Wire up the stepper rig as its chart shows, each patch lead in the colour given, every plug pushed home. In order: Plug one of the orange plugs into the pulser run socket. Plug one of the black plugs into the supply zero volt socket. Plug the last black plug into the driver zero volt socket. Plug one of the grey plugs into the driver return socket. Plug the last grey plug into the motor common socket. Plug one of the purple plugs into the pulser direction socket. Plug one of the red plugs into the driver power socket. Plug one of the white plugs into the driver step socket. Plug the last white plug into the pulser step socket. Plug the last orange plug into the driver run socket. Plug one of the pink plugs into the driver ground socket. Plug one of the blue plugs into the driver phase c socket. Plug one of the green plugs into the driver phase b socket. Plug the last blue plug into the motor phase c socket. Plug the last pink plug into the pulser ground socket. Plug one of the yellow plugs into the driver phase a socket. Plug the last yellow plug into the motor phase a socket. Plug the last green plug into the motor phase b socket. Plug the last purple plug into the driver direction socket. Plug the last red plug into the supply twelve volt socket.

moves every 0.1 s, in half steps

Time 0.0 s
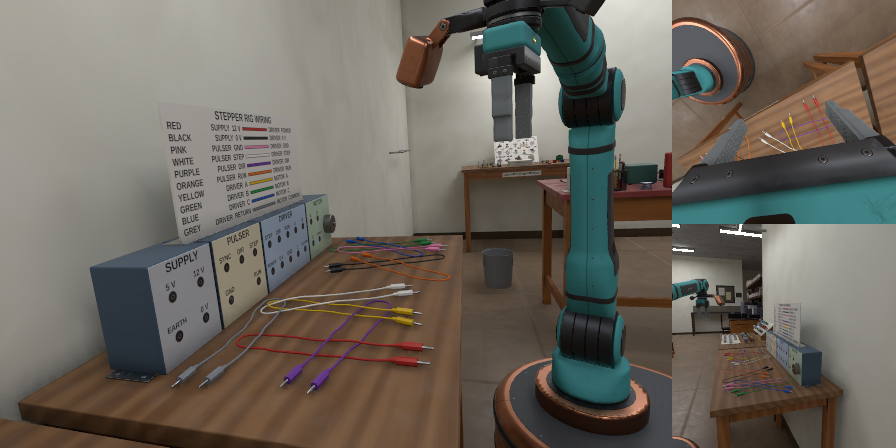C511 R560505388500600500443500418110

R504498500500500500460
R497502512502498501460
R487508530501496503460
R470518561502494504460
R457528591505492508460
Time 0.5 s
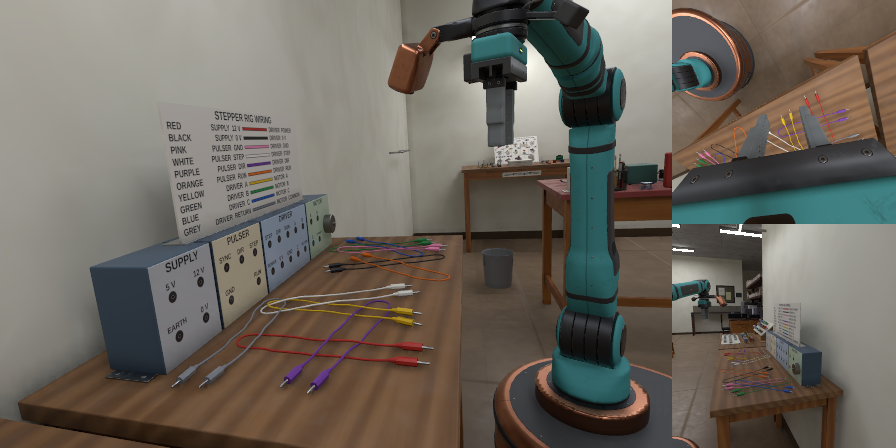C511 R556507395499600501445500417033

R443536615506488510479
R433540628506486513500
R425542633506484513500
R423544636509484512500
R425546637509486512500
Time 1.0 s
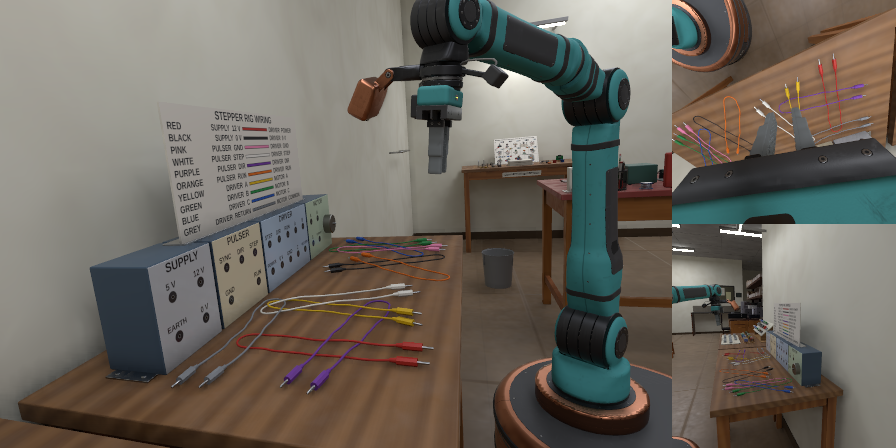C511 R540517423491599505455500411022

R424546639508486514500
R424546639505486515500
R420546641505484515500
R426544635506484513500
R432542625506486513500
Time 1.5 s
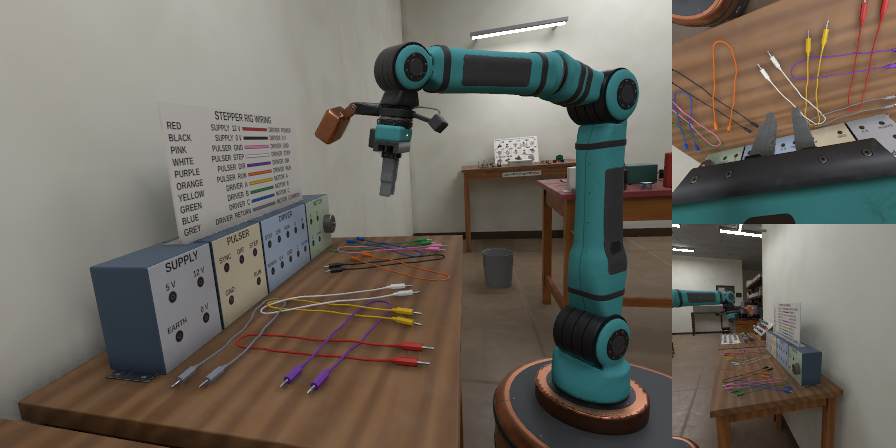C511 R522528453481598506465500406022

R445534604504488512500
R455524583506492510500
R472514555503494507500
R485506528
R496500511
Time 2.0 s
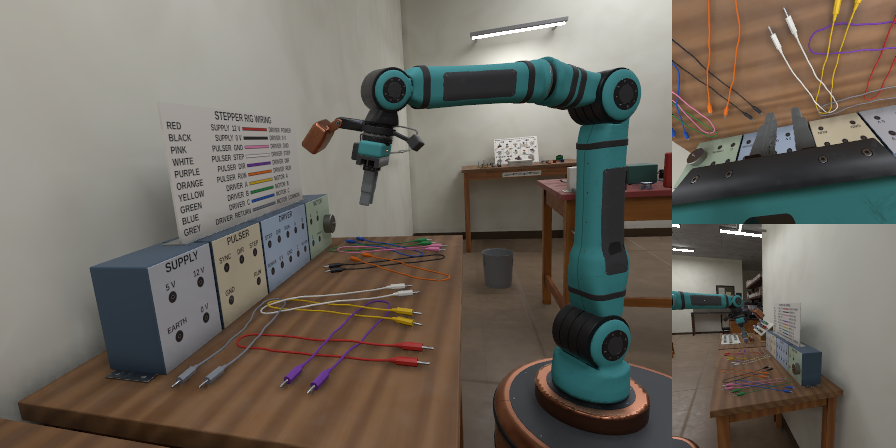C511 R514533467476597507471500404022

R501498503501500503500
hold
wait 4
R504496500
R504494500
hold
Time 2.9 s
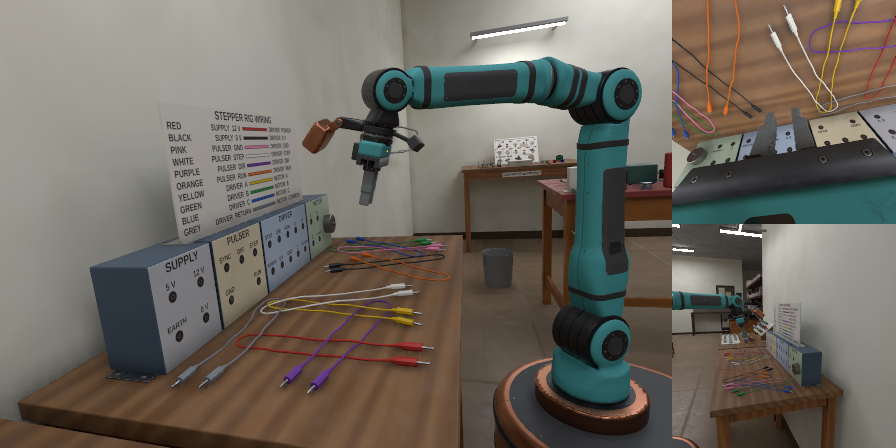C511 R514533467475597507470500404022

hold
hold
R501508517501506503500
R499520537502516504500
R497536568503528507500
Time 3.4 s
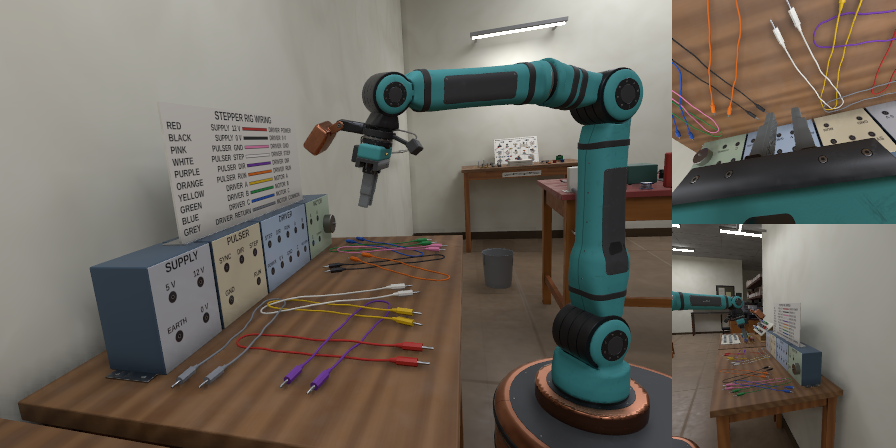C511 R514535471474596509465500406022

R492550591506536510500
R491562616506544513500
R493572629510550515500
R492578638511552513500
R491580637513552513500
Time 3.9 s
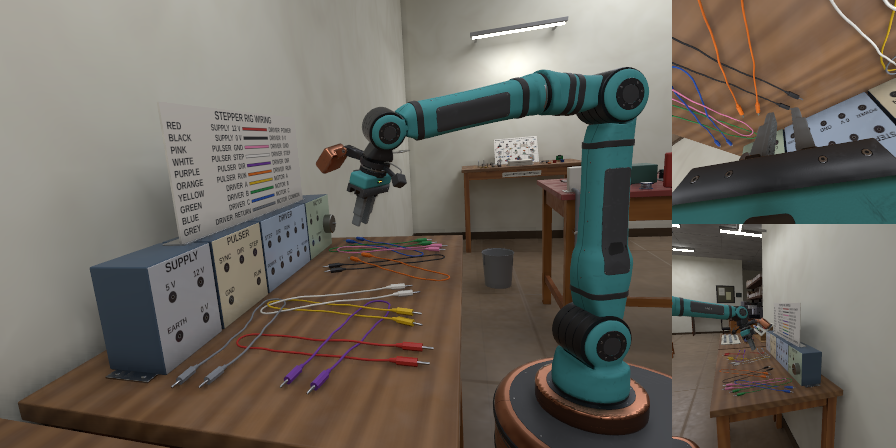C511 R511550498471593524435499424022

R491576632513550510500
R494568620513546510500
R496552596512538507500
R498538569509528505500
R500522539506516501500
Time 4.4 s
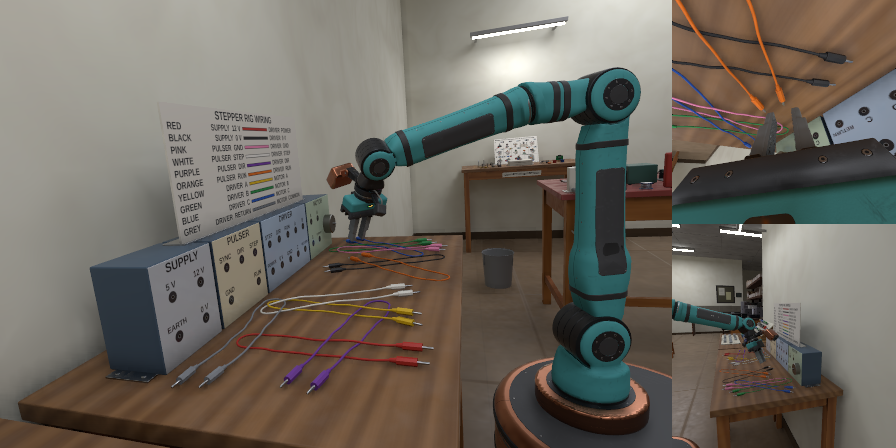C511 R509564520476589539415500447022

R500508519
R501500505502502501500
hold
hold
hold
R500512504512498507500
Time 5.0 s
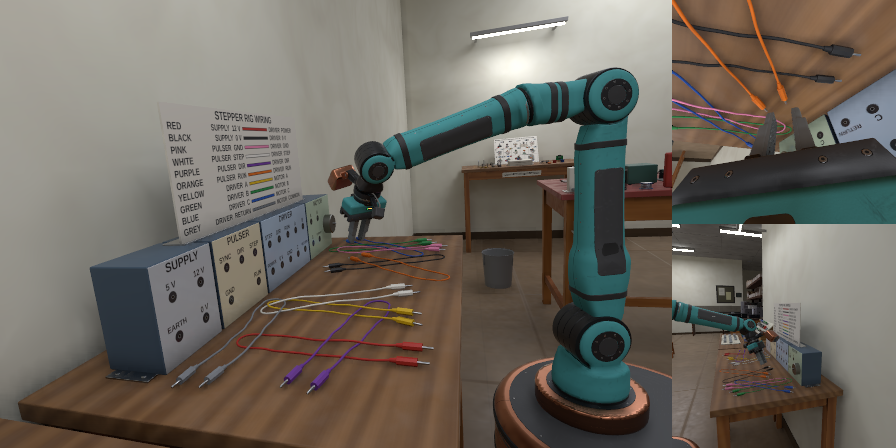C511 R509564521476589540414500449022

R498528511524498514500
R496548514539496524500
R495556513545494527500
R495554509538494523500
R497542505524496514500
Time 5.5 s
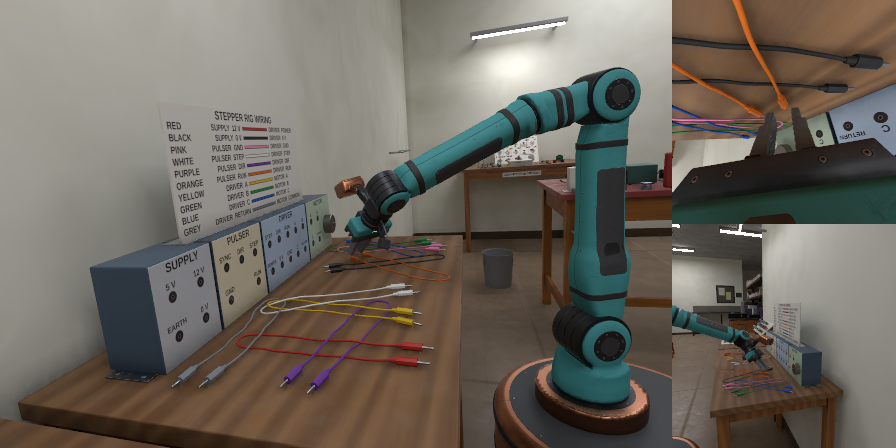C511 R508574524462571560416500446022

R501524503
R502510501502498504478
hold
R502498501500500500500
hold
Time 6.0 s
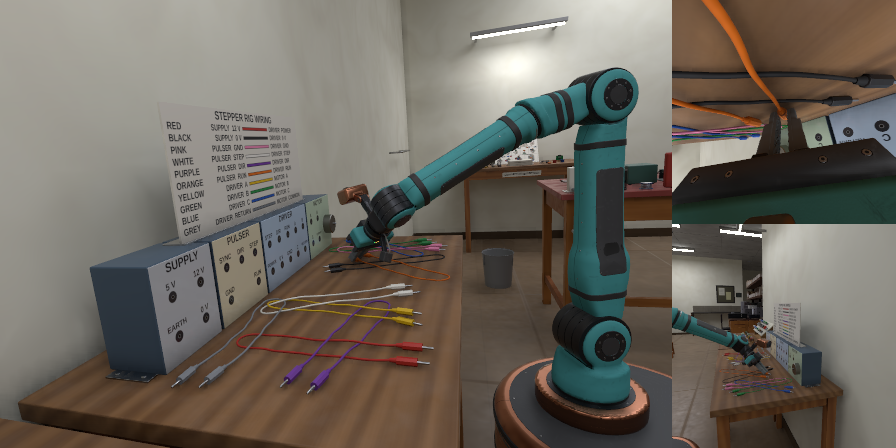C511 R507578524459567562416500445011

hold
hold
hold
hold
R504478498500496500500
R507456492500492500500
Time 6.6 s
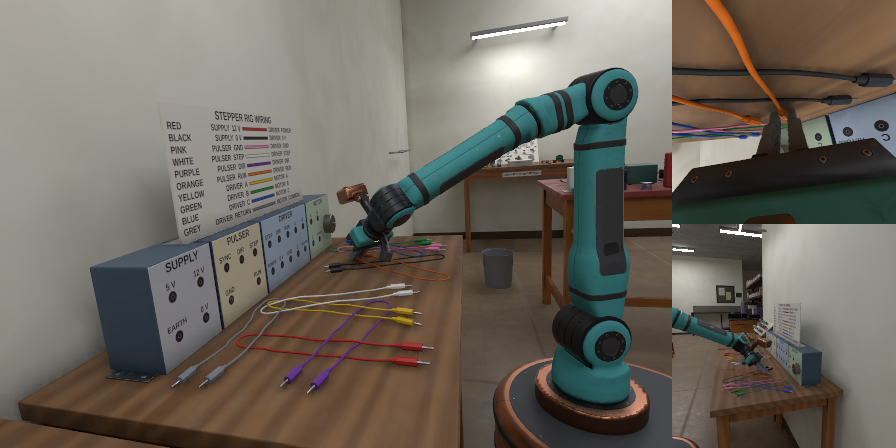C511 R507576524459567562417501445011

R505434484499488502500
R500428472499484502500
R479442446500478500500
R460462415500472500500
R439482387500466500500
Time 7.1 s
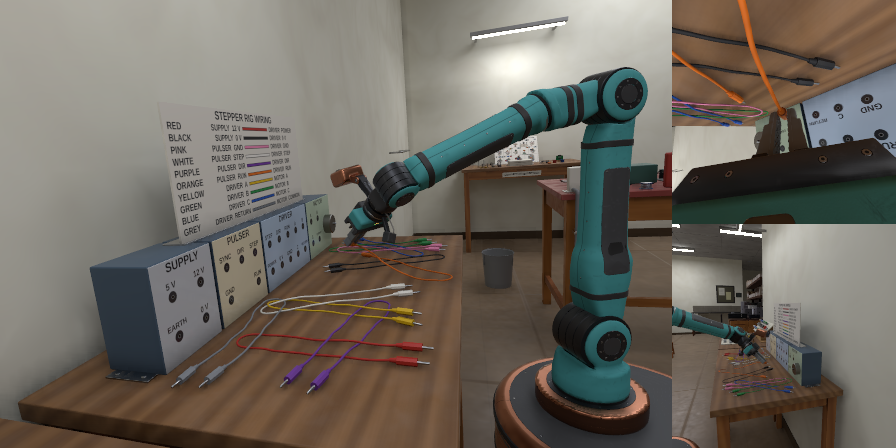C511 R503564512450567555426501432011

R430494372499464502500
R426496363499462502500
R426498358499462502500
R427498354499460502500
R428500352497460501500
